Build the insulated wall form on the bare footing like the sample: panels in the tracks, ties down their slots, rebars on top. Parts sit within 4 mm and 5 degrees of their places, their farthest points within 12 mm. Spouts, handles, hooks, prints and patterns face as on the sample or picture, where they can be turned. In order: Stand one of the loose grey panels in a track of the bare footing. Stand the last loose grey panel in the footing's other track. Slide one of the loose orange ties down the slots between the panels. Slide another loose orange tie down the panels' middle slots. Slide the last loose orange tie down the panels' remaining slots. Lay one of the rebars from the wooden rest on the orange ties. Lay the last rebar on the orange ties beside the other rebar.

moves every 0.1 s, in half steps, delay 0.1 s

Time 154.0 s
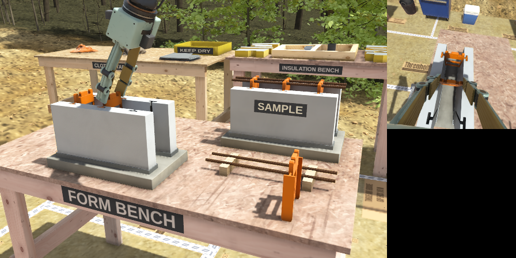C520 R438557510459589519542501591074e526404423

hold
R500500500500500500500
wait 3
R500500500500500500517
hold
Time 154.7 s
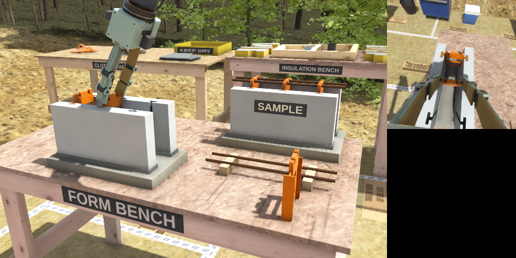C520 R438557510459589518542501591074e526404423

hold
hold
hold
R500498498
R502496498502500500507
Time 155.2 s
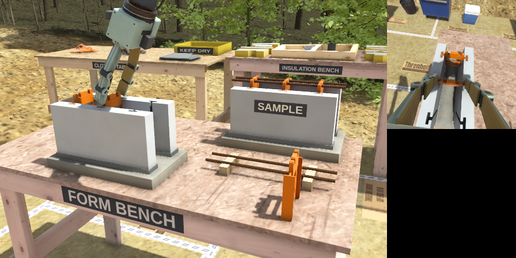C520 R438557510459589518542501591092e526404423

R515484490501500496500
R533472479501502494500
R560466464501502492500
R582472450499502490500
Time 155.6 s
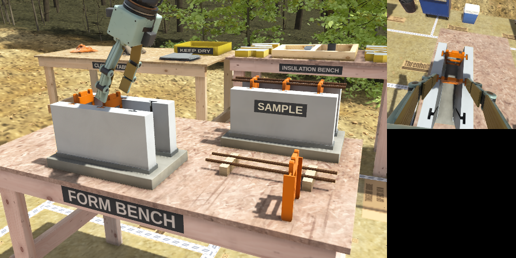C520 R441554508460590519543499590099e528400421

R595486445498500488500
R599494442498502486500
R599500440498502484500
R600500438500502484500
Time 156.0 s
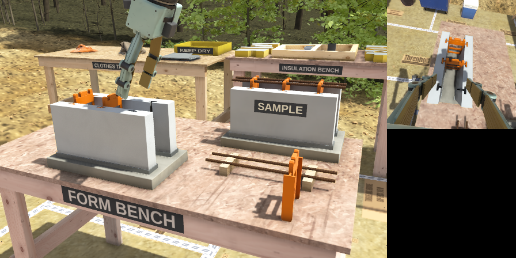C520 R459550497466592521544496590099e535386415

R601502440502504484500
R599502440504506483500
R576502451504504485500
R550502467503502492500
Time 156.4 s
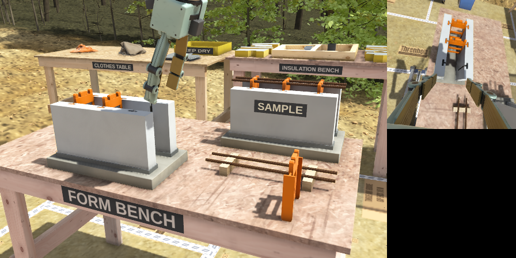C520 R479550485475593525546489588099e540375409

R535504479501502494500
R532504483501502496500
R532500483
R534502483504502497500
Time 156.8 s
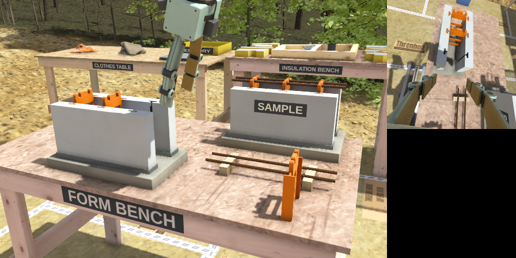C520 R488550479478593529547484587099e542370405

R545500478504502499500
R569500456505500503500
R586500450503498508500
R584500450499496510500
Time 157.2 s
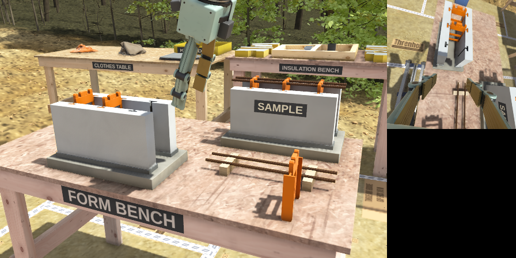C520 R497550473478592532547482586099e546367404

R578502451495496511500
R581502444493496509500
R587506444491494505500
R593518443488494504500
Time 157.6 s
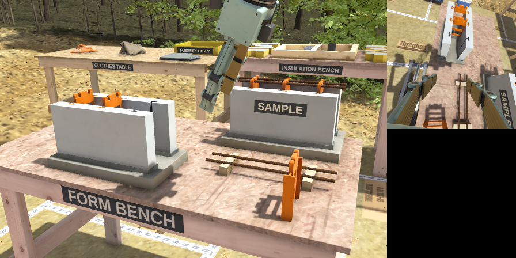C520 R514550463470590531546485587099e558362405

R595528443486494502500
R591542443488496502500
R589552445488496500500
R586554448490496499500
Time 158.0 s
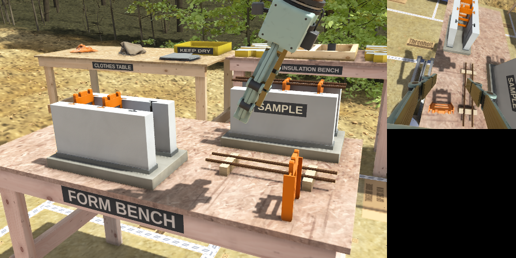C520 R533555452466591524543493590099e570362411

R582554450490496499500
R571546456
R556536466494498499500
R535522479
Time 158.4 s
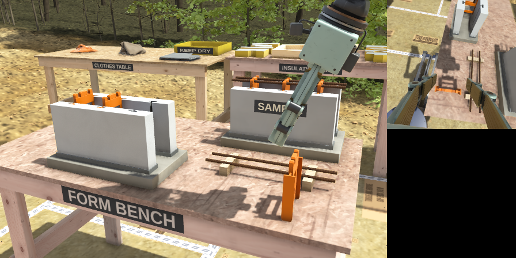C520 R550565441465592518541498591099e580370423

R521512489
R507506495
R500502500498500498500
hold
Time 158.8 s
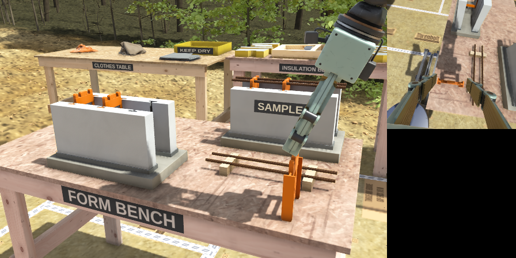C520 R555568438465592517541499591099e584373427

hold
R500502500
R500514500
R502526500
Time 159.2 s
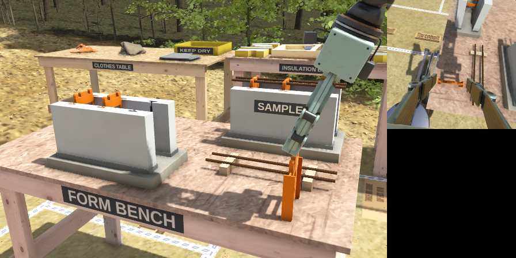C520 R555569438465592516541500591099e584373427

R502538500
R500540500
R500530500
R500520500
